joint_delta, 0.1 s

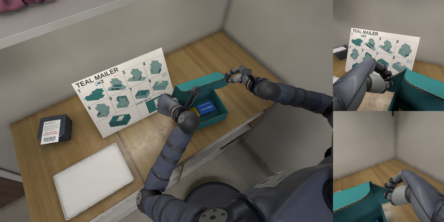R joints 42 45 -52 126 10 -83 114, 565 -165 184, 51 42 -75, 73 -68 11, 0, tips 15 41 124, 25 53 126, 7 55 125, -10 43 56, -22 41 51. L joints 29 24 -37 124 -4 -91 96, 563 117 184, 51 -41 -75, -72 -69 -11, 0, tips 14 -42 124, 23 -55 125, 6 -54 125, -10 -43 56, -22 -42 51. Torso joints 759. Base. Camera 145 311 870, 47 -19 -86, -39 -92 -1

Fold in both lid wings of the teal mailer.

R466454469519377440563501t503515494i496487495m499492496r500500500l500500500 L465467453509371490563500t503482493i499509497m499512494r499500500l501500500 B500500500
